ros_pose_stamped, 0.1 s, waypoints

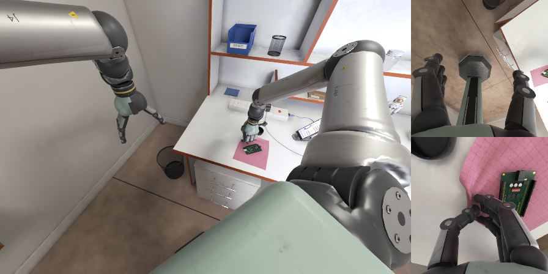R 457 -540 19, 1 0 -100, -97 23 -1, 0, tips 0 -9 145, 23 -1 144, 0 8 147, -23 -1 145. L 559 -36 292, 0 0 -100, 0 -100 0, 126, tips 0 76 145, 23 -74 147, 0 -74 147, -23 -74 147. Base. Camera 122 -43 650, 57 -35 -74, -52 -85 0
right_pose: {position: {x: 0.4574, y: -0.5396, z: 0.0186}, orientation: {x: -0.622, y: 0.783, z: -0.004, w: 0.006}}
right_gripper: {position: 0.0000}
right_thumb: {thumb_x: 0.0000, thumb_y: -0.0088, thumb_z: 0.1451}
right_index: {index_x: 0.0230, index_y: -0.0010, index_z: 0.1444}
right_middle: {middle_x: 0.0000, middle_y: 0.0083, middle_z: 0.1474}
right_ring: {ring_x: -0.0230, ring_y: -0.0014, ring_z: 0.1446}
left_pose: {position: {x: 0.5589, y: -0.0361, z: 0.2915}, orientation: {x: -1.000, y: 0.000, z: 0.001, w: 0.001}}
left_gripper: {position: 0.1261}
left_thumb: {thumb_x: 0.0000, thumb_y: 0.0757, thumb_z: 0.1449}
left_index: {index_x: 0.0230, index_y: -0.0741, index_z: 0.1465}
left_middle: {middle_x: 0.0000, middle_y: -0.0741, middle_z: 0.1465}
left_ring: {ring_x: -0.0230, ring_y: -0.0741, ring_z: 0.1465}
base: {forward: 0.0000, left: 0.0000, turn_left: 0.000}

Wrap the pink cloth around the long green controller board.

right_pose: {position: {x: 0.4561, y: -0.5405, z: 0.0163}, orientation: {x: -0.618, y: 0.786, z: -0.005, w: 0.002}}
right_gripper: {position: 0.0006}
right_thumb: {thumb_x: 0.0000, thumb_y: 0.0046, thumb_z: 0.1391}
right_index: {index_x: 0.0230, index_y: -0.0026, index_z: 0.1437}
right_middle: {middle_x: 0.0000, middle_y: -0.0019, middle_z: 0.1441}
right_ring: {ring_x: -0.0230, ring_y: -0.0029, ring_z: 0.1439}
left_pose: {position: {x: 0.5593, y: -0.0360, z: 0.2915}, orientation: {x: -1.000, y: 0.000, z: 0.000, w: 0.001}}
base: {forward: 0.0002, left: 0.0001, turn_left: 0.001}
